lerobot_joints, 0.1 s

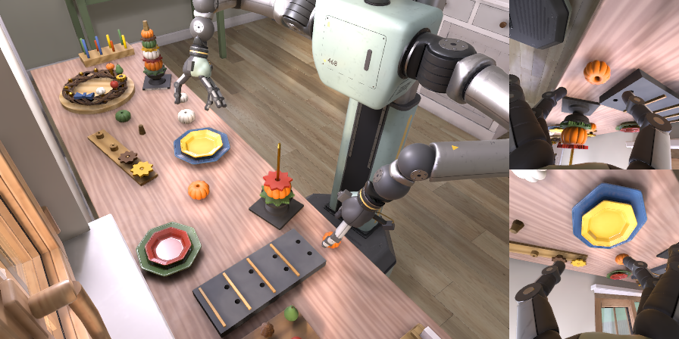R joints 132 99 -120 134 -73 -1 7, 437 -372 161, 44 23 -87, -49 87 -1, 90, tips 0 -55 145, 23 102 129, 0 52 147, -23 102 129. L joints 89 76 -100 129 -57 0 -16, 423 235 63, 16 -39 -91, 93 38 0, 86, tips 0 53 145, 23 -103 129, 0 -50 147, -23 -102 129. Torso joints 664. Base. Camera 977 560 839, -48 -55 -68, -75 66 -1
{"right_j1.pos": 132.2, "right_j2.pos": 99.0, "right_j3.pos": -120.2, "right_j4.pos": 133.6, "right_j5.pos": -72.9, "right_j6.pos": -1.0, "right_j7.pos": 7.1, "right_grip.pos": 71, "right_thumb_x.pos": 0.0, "right_thumb_y.pos": -55.1, "right_thumb_z.pos": 145.0, "right_index_x.pos": 23.0, "right_index_y.pos": 102.2, "right_index_z.pos": 128.9, "right_middle_x.pos": 0.0, "right_middle_y.pos": 52.2, "right_middle_z.pos": 146.9, "right_ring_x.pos": -23.0, "right_ring_y.pos": 102.2, "right_ring_z.pos": 128.9, "left_j1.pos": 88.9, "left_j2.pos": 75.7, "left_j3.pos": -100.3, "left_j4.pos": 129.3, "left_j5.pos": -57.0, "left_j6.pos": -0.4, "left_j7.pos": -16.4, "left_grip.pos": 68, "left_thumb_x.pos": 0.0, "left_thumb_y.pos": 53.4, "left_thumb_z.pos": 145.4, "left_index_x.pos": 23.0, "left_index_y.pos": -102.6, "left_index_z.pos": 129.1, "left_middle_x.pos": 0.0, "left_middle_y.pos": -50.0, "left_middle_z.pos": 146.9, "left_ring_x.pos": -23.0, "left_ring_y.pos": -102.4, "left_ring_z.pos": 129.0, "t1.pos": 663.8, "forward.pos": 0.0, "left.pos": 0.0, "turn_left.pos": 0.0}

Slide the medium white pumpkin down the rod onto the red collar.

{"right_j1.pos": 125.4, "right_j2.pos": 105.0, "right_j3.pos": -116.7, "right_j4.pos": 127.3, "right_j5.pos": -72.1, "right_j6.pos": 1.7, "right_j7.pos": -9.5, "right_grip.pos": 71, "right_thumb_x.pos": 0.0, "right_thumb_y.pos": -54.6, "right_thumb_z.pos": 145.1, "right_index_x.pos": 23.0, "right_index_y.pos": 102.3, "right_index_z.pos": 128.8, "right_middle_x.pos": 0.0, "right_middle_y.pos": 52.6, "right_middle_z.pos": 146.9, "right_ring_x.pos": -23.0, "right_ring_y.pos": 102.3, "right_ring_z.pos": 128.8, "left_j1.pos": 89.0, "left_j2.pos": 75.7, "left_j3.pos": -100.3, "left_j4.pos": 129.4, "left_j5.pos": -57.1, "left_j6.pos": -0.4, "left_j7.pos": -16.3, "left_grip.pos": 68, "left_thumb_x.pos": 0.0, "left_thumb_y.pos": 53.0, "left_thumb_z.pos": 145.4, "left_index_x.pos": 23.0, "left_index_y.pos": -102.5, "left_index_z.pos": 129.2, "left_middle_x.pos": 0.0, "left_middle_y.pos": -50.4, "left_middle_z.pos": 146.8, "left_ring_x.pos": -23.0, "left_ring_y.pos": -102.5, "left_ring_z.pos": 128.9, "t1.pos": 662.9, "forward.pos": -0.1, "left.pos": -0.1, "turn_left.pos": 0.0}
